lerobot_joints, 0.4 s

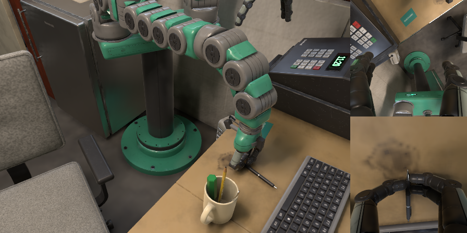R joints -7 30 -5 -3 0 32 -95, 842 -3 759, 5 1 -100, -39 92 -1, 3, tips 0 -12 129, 12 8 130, -12 9 130. L joints -8 9 0 15 0 31 91, 614 140 1096, 0 0 -100, -11 -99 0, 126, tips 0 75 145, 12 -74 147, -12 -74 147. Camera 1269 -380 1428, -70 26 -67, 36 93 0
{"right_j1.pos": -7.0, "right_j2.pos": 30.4, "right_j3.pos": -5.4, "right_j4.pos": -2.5, "right_j5.pos": -0.4, "right_j6.pos": 32.1, "right_j7.pos": -94.9, "right_grip.pos": 2, "right_thumb_x.pos": 0.0, "right_thumb_y.pos": -11.5, "right_thumb_z.pos": 129.0, "right_index_x.pos": 11.5, "right_index_y.pos": 8.5, "right_index_z.pos": 129.9, "right_middle_x.pos": -11.5, "right_middle_y.pos": 8.6, "right_middle_z.pos": 130.4, "left_j1.pos": -7.8, "left_j2.pos": 8.9, "left_j3.pos": 0.2, "left_j4.pos": 14.9, "left_j5.pos": -0.4, "left_j6.pos": 31.2, "left_j7.pos": 91.5, "left_grip.pos": 100, "left_thumb_x.pos": 0.0, "left_thumb_y.pos": 75.2, "left_thumb_z.pos": 145.4, "left_index_x.pos": 11.5, "left_index_y.pos": -74.1, "left_index_z.pos": 146.5, "left_middle_x.pos": -11.5, "left_middle_y.pos": -74.1, "left_middle_z.pos": 146.5}

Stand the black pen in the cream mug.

{"right_j1.pos": -5.9, "right_j2.pos": 28.9, "right_j3.pos": -6.1, "right_j4.pos": -1.1, "right_j5.pos": 0.3, "right_j6.pos": 31.4, "right_j7.pos": -96.1, "right_grip.pos": 0, "right_thumb_x.pos": 0.0, "right_thumb_y.pos": -7.6, "right_thumb_z.pos": 126.1, "right_index_x.pos": 11.5, "right_index_y.pos": 4.6, "right_index_z.pos": 128.1, "right_middle_x.pos": -11.5, "right_middle_y.pos": 4.6, "right_middle_z.pos": 128.4, "left_j1.pos": -6.5, "left_j2.pos": 7.3, "left_j3.pos": 0.7, "left_j4.pos": 16.5, "left_j5.pos": -1.3, "left_j6.pos": 30.7, "left_j7.pos": 89.9, "left_grip.pos": 100, "left_thumb_x.pos": 0.0, "left_thumb_y.pos": 75.2, "left_thumb_z.pos": 145.4, "left_index_x.pos": 11.5, "left_index_y.pos": -74.1, "left_index_z.pos": 146.5, "left_middle_x.pos": -11.5, "left_middle_y.pos": -74.1, "left_middle_z.pos": 146.5}
